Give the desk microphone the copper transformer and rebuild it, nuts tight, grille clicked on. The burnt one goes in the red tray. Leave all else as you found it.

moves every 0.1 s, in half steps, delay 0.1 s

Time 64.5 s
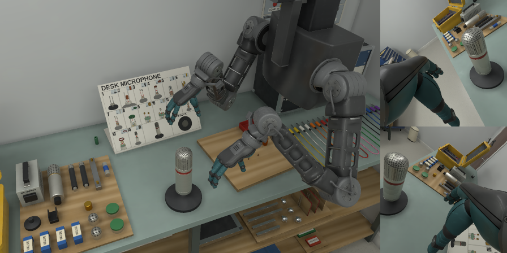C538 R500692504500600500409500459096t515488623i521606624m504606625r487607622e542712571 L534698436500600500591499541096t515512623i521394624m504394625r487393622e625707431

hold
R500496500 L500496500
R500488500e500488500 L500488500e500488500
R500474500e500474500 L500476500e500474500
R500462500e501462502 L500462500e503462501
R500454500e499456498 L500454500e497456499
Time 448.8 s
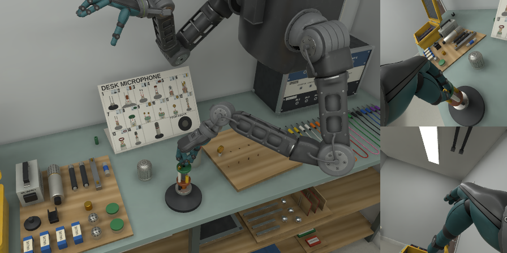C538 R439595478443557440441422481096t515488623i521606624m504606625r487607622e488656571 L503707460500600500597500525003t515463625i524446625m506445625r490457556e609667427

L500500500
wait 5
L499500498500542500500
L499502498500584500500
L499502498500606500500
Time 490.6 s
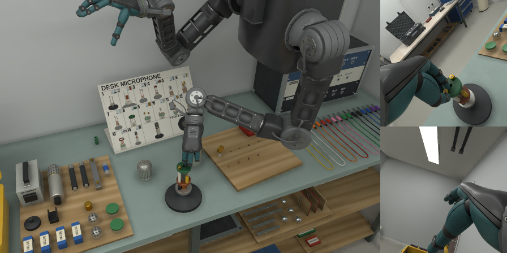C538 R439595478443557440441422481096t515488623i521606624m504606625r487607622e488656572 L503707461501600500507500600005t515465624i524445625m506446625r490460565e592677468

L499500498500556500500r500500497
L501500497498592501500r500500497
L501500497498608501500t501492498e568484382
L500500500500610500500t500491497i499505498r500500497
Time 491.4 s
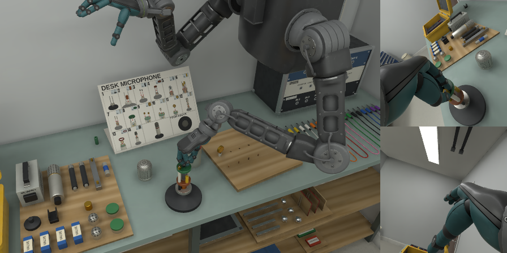C538 R439595478443557440441422481096t515488623i521606624m504606625r487607622e488656572 L503707460500600499598500521003t515464624i524445626m506447624r490459558e609666426

L498500501502610499500
L500500500502608499500r500499499
L500500500502606499500
L498500501502602499500
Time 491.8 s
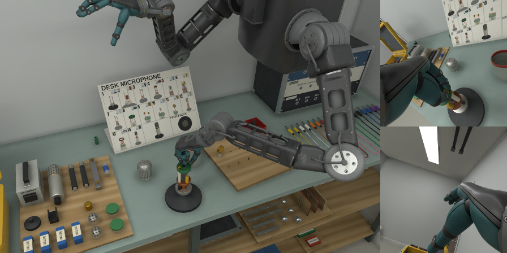C538 R438595478443557440441421481096t515488623i521606624m504606625r487607622e488656572 L503707460500600498590500456002t515464624i524446625m506446624r490458556e604654408

L498500501502600499500
L497500499502600499500
L498498501502604499500
L496498501499608498500
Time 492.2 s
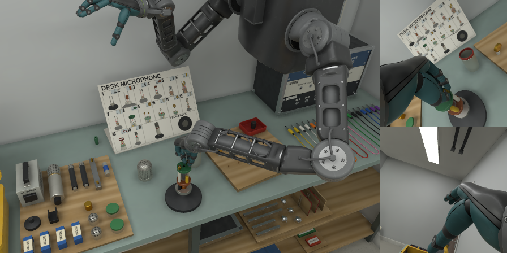C538 R439595478443557440441421481096t515488623i521606624m504606625r487607622e488656572 L502707460499600499541500409002t516464624i525446625m505447624r490458556e592646399

L496498501499612498500
L497498503499612498500
L497498503500610500500
L497498503499610498500
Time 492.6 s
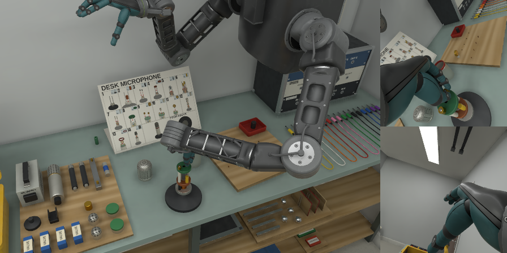C538 R439595478443557440441421481096t515488623i521606624m504606625r487607622e488656571 L502707460499600500466499406001t517463624i525446625m505449623r490458556e573646403

L499498503499610498500t499490497r499499499
L499498503497606499500
L499498503497572499500
L498500501497532499500
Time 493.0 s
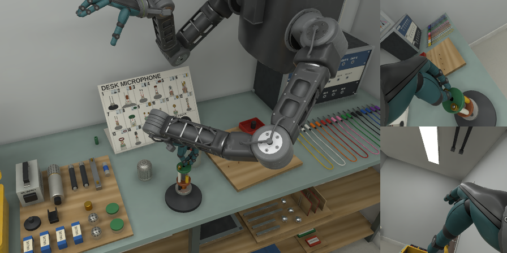C538 R438595478443557440441421481096t515488623i521606624m504606625r487607622e488656571 L502707460499600500410500456001t519463624i525444626m505450623r489457555e554644411

L500500500t495491497i497509497m501499501
Lt495493497i497508497
Lt495494498m501498501
Lt497497499i499505499m500499501
Lt500499500i500501500m499500500
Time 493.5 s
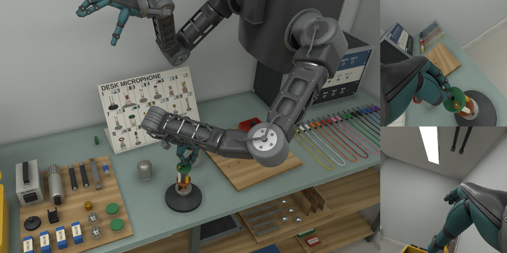C538 R439595478443557440441422481096t515488623i521606624m504606625r487607622e488656572 L502707460500600500409500459002t519463624i525444626m506449624r489457555e554644412

Lt500501500i501498500m500498500
Lt500503500i500496500m500496500
L500500500t498507500i500492499m500489501r500501502
Lt496508500i499492499m500487502r500501505
Lt496504500i499496499
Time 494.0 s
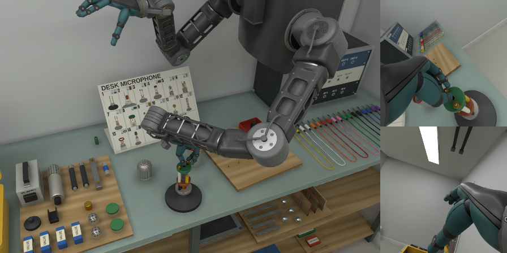C538 R439595478443557440441422481096t515488623i521606624m504606625r487607622e488656572 L502707461500600500409499459013t519468624i525438626m506442624r489457556e553644412

Lm501496501r501501505
L500492500r501501505
L500478500i500501500e492480486
L504468505500498500500r500501504e493472481
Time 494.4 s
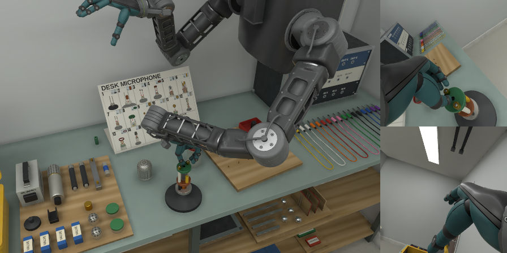C538 R439595478443557440441422481096t515488623i521606624m504606625r487607622e488656572 L502706461500600500409500459020t516471624i524435625m506436625r490459563e554644412

L511470513500488500500e502482484
L519480527502478499500
L524492536502468499500
L528500539501462497500
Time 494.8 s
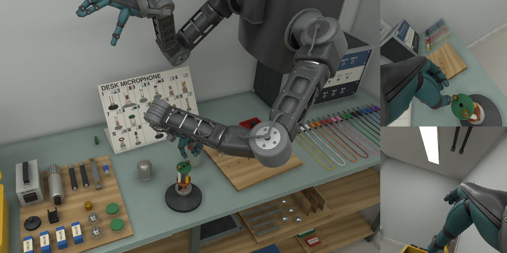C538 R439595478443557440441422481096t515488623i521606624m504606625r487607622e488656572 L505701465499600500415500447019t516470624i524436625m506436625r490459566e556641408

L528506539501458497500
L528510539502458499500
L526510539502458499500
L526512539502460499500e544526498
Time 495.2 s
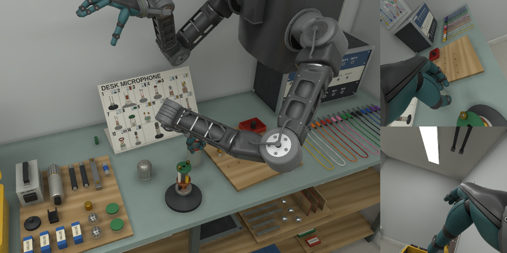C538 R439595478443557440441422481096t515488623i521606624m504606625r487607622e488656572 L510702472500600500432501427019t515470624i524436625m506436625r490459566e561644407

L525512537502460499500
L525514537502460499500
L524514536503458501500
L525516537503458501500
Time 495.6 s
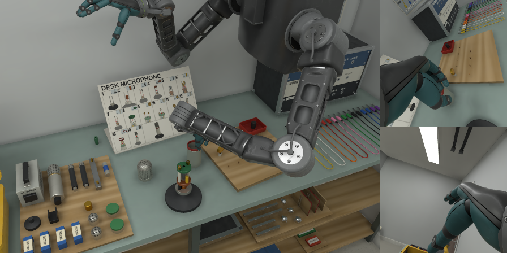C538 R439595478443557440441422481096t515488623i521606624m504606625r487607622e488656572 L515705480501600501455502411019t515470624i524436625m506436625r490459566e570648406

L527516537502460499500
L525516537502460499500
L525518537500460500500
L525518537501458502500
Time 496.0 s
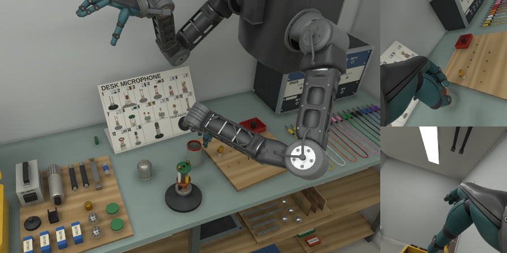C538 R438595478443557440441422481096t515488623i521606624m504606625r487607622e488656571 L520708488500600502483502402019t515470624i524436625m506436625r490459566e579651406

L525518537503458501500
L524518536503460501500
L524520536503460501500
L524522536502460499500
